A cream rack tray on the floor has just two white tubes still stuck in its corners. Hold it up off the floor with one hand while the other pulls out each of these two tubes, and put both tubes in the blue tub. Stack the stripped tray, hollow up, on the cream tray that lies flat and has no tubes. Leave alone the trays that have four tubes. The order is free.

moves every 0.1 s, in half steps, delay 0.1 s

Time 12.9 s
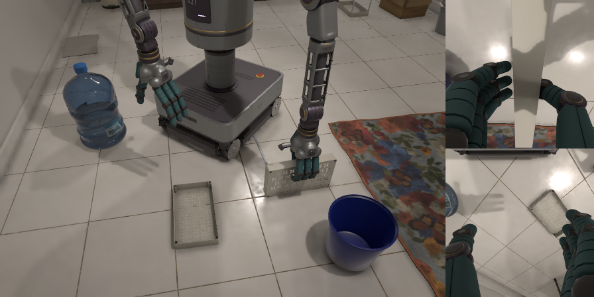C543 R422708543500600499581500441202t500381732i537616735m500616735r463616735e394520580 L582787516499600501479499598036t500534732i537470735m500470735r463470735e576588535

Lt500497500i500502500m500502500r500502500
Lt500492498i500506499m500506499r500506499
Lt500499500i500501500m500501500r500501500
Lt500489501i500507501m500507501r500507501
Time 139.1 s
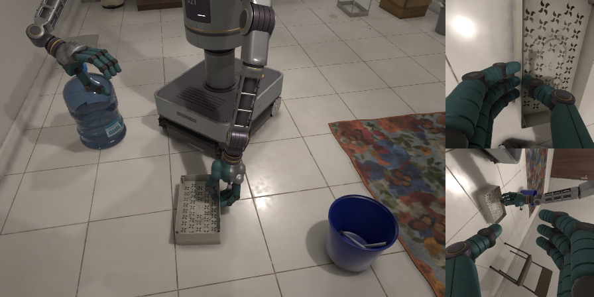C543 R368683559581547466548412493083t500443732i537555734m500554735r463555735e338585676 L488801491478597491402478500000t500517733i537490732m500489732r463488732e526614540

Lt500500499i500498500m500497500r500497500
Lt500501500i500497500m500497500r500497500
Lt500506500i500493501m500493501r500493501
Lt500515500i500486502m500486502r500487502
Lt500518499i500481502m500481502r500482501
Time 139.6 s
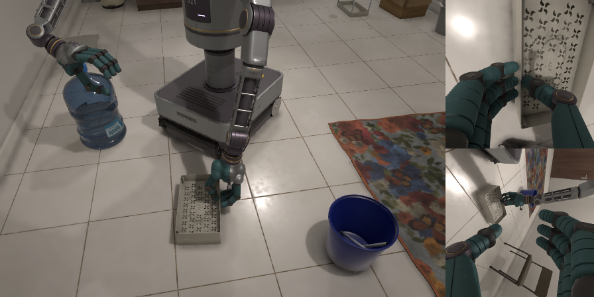C543 R368683559581547466548412493083t500443732i537555734m500554735r463555735e338585676 L487801491478597491403478499013t500522732i537482733m500481733r463480733e526615540

Lt500513500i500485502r500486502
Lt500507500i500492501m500493501r500493501
hold
L500494500
L500480500
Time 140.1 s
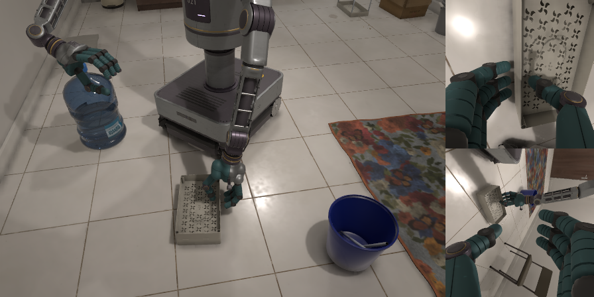C543 R368683559581547466548412493083t500443732i537555734m500554735r463555735e338585676 L487801491478597491403478499040t500535732i537468734m500467734r463467735e526615540

L498464500
L498446500
L500436502
L500424502
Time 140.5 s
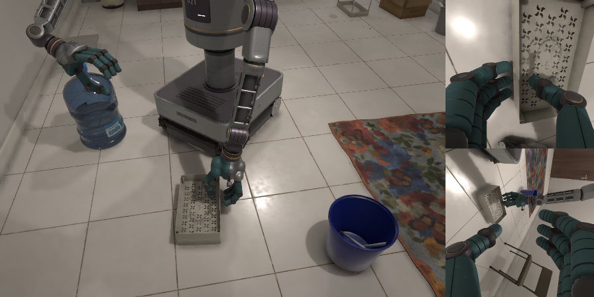C543 R368683559581547466548412493083t500443732i537555734m500554735r463555735e338585675 L487794491478597490402478499040t500535732i537468734m500467734r463467735e529602530

L499418504
L498416502
L498418502
L498426502
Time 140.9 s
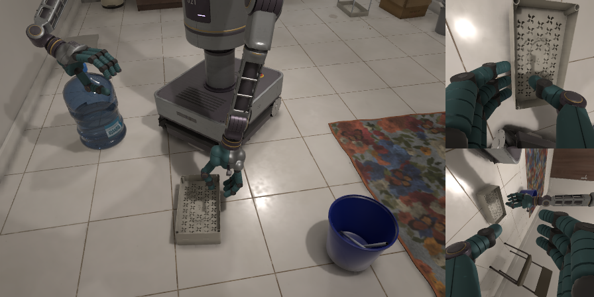C543 R368683559582547466548412493083t500443732i537555734m500554735r463555735e338585675 L488779491478597489402478499040t500535732i537468734m500467734r463468735e530587522

L498438502
L500464502
hold
L498498500
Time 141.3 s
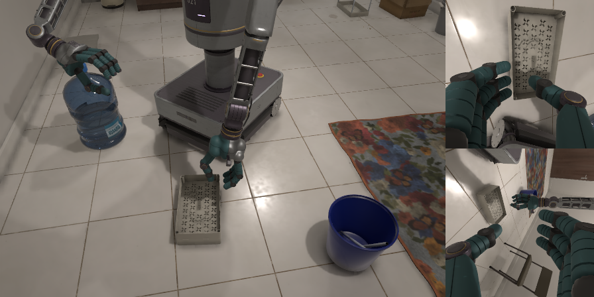C543 R368683559581547466548412493083t500443732i537555734m500554735r463555735e338585675 L488767491478597490402478499040t500535732i537468734m500467734r463468735e530574516

hold
L500496500
hold
hold
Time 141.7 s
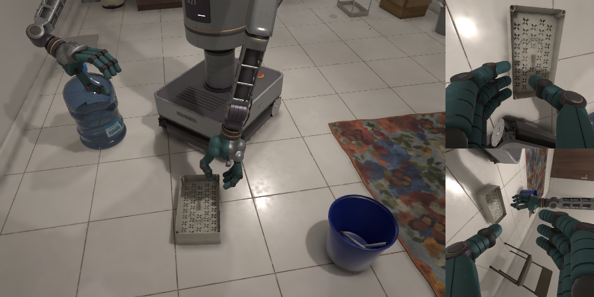C543 R368683559581547466548412493083t500443732i537555734m500554735r463555735e338585676 L487767491478597491402478499040t500535732i537468734m500467734r463468735e530574516

hold
hold
hold
hold
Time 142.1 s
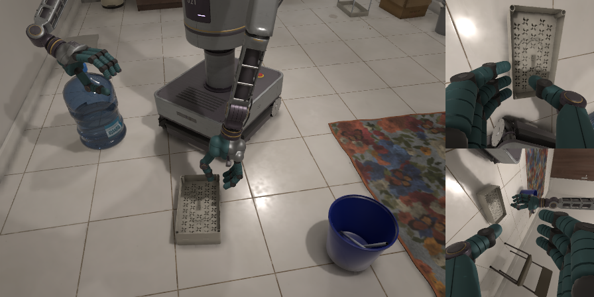C543 R368683559581547466548412493083t500443732i537555734m500554735r463555735e338585676 L487767491478597491402478499040t500535732i537468734m500467734r463468735e530574516

hold
hold
hold
hold
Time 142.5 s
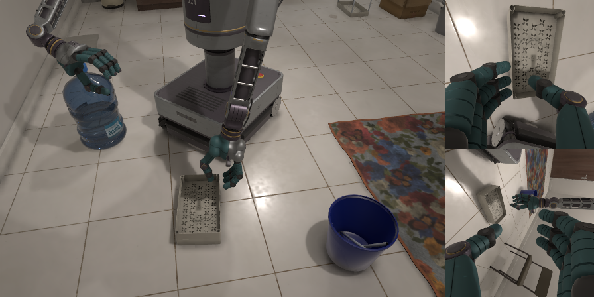C543 R368683559581547466548412493083t500443732i537555734m500554735r463555735e338585676 L487767491478597491402478499040t500535732i537468734m500467734r463468735e530574516

done
